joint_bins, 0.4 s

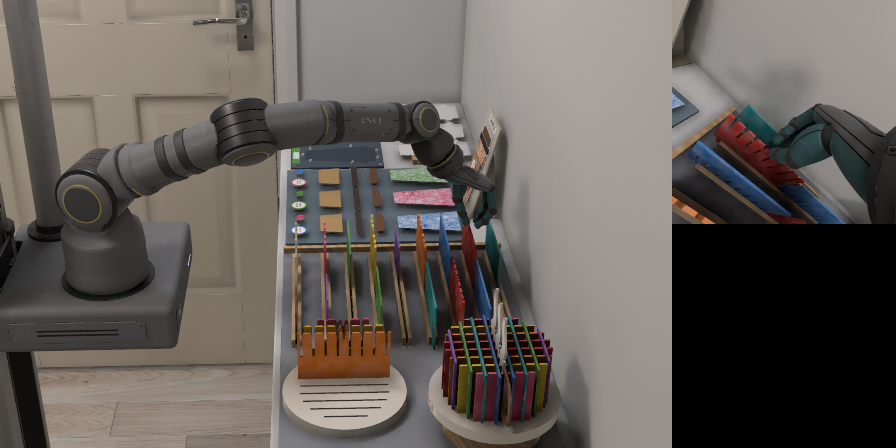R joints 17 60 55 66 -75 47 48, 668 121 919, -1 0 -100, 100 0 -1, 6, tips 13 30 104, 17 48 105, 3 49 105. Torso joints 530. Base. Camera 390 -1490 1811, 2 87 -49, 100 -3 0

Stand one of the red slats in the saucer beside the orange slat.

129 135 126 133 116 121 138 37 128 125 129 128 130 129 128 130 128 128 128 128 128
